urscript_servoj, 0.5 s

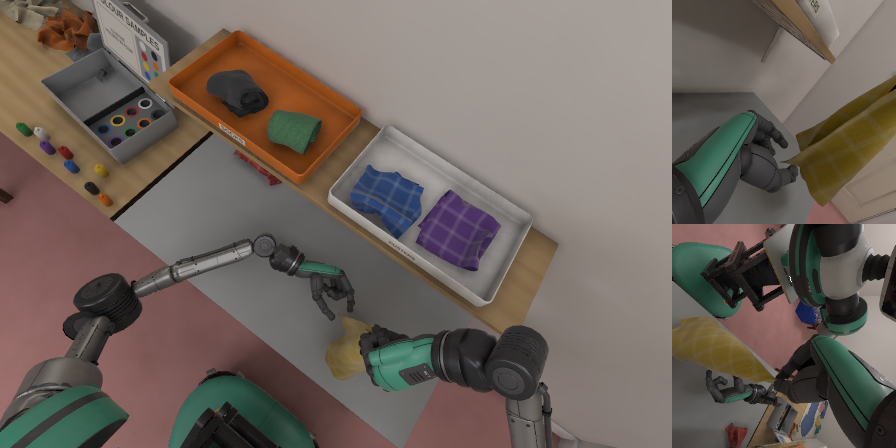R joints 104 39 -60 92 130 -99 -118, 446 -62 407, 35 55 -75, -94 21 -28, 0, tips 15 40 125, 17 50 125, 6 45 63, -10 43 56, -22 42 51. L joints 47 39 -45 91 117 -52 9, 496 4 169, -48 -81 -33, -86 51 0, 16, tips 15 -25 124, 15 -69 125, 6 -43 74, -10 -40 66, -22 -39 60. Torso joints 222. Base. Camera 322 3 978, 38 15 -91, 58 -81 11
servoj([1.8123, 0.6888, -1.0558, 1.5975, 2.2714, -1.7358, -2.0565]) # right
rq_move(255) # right
set_thumb([0.015, 0.040, 0.125]) # right
set_index([0.017, 0.050, 0.125]) # right
set_middle([0.006, 0.045, 0.063]) # right
set_ring([-0.010, 0.043, 0.056]) # right
set_little([-0.022, 0.042, 0.051]) # right
servoj([0.8231, 0.6758, -0.7834, 1.5959, 2.0398, -0.9028, 0.1601]) # left
rq_move(213) # left
set_thumb([0.015, -0.025, 0.124]) # left
set_index([0.015, -0.069, 0.125]) # left
set_middle([0.006, -0.043, 0.074]) # left
set_ring([-0.010, -0.040, 0.066]) # left
set_little([-0.022, -0.039, 0.060]) # left
set_torso([0.222])
set_base([0.000, 0.000, 0.0000])

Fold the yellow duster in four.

set_thumb([0.019, 0.072, 0.110]) # right
set_index([0.023, 0.021, 0.110]) # right
set_middle([0.006, 0.044, 0.063]) # right
set_ring([-0.011, 0.042, 0.057]) # right
servoj([0.8144, 0.6689, -0.7941, 1.6118, 2.0230, -0.8808, 0.1706]) # left
rq_move(224) # left
set_thumb([0.015, -0.029, 0.124]) # left
set_index([0.015, -0.064, 0.125]) # left
set_middle([0.006, -0.044, 0.074]) # left
set_little([-0.021, -0.039, 0.060]) # left
set_base([0.000, 0.000, -0.0001])
